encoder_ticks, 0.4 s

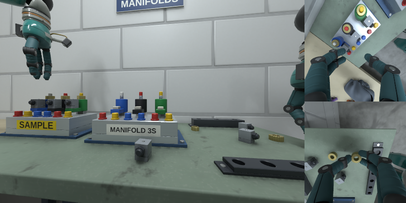R joints 112 99 -74 125 105 -86 -131, 414 -304 46, 0 1 -100, -100 -6 0, 16, tips 0 -17 145, 12 16 146, -12 18 147. L joints 128 98 -73 96 -70 110 -110, 463 397 194, 1 0 -100, -77 -63 -1, 45, tips 0 31 145, 12 -31 147, -12 -31 146. Torso joints 369. Base. Head 6 0. Camera 183 9 104, 99 10 0, 10 -99 0
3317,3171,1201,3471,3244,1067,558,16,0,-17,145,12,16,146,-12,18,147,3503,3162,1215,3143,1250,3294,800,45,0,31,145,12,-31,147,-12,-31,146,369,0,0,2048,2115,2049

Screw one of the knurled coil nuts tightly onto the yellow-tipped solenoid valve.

3401,2973,1234,3400,3276,992,547,1,0,-8,142,12,9,144,-12,9,144,3502,3163,1214,3145,1251,3293,800,45,0,32,145,12,-31,147,-12,-30,146,370,0,0,2048,2115,2048
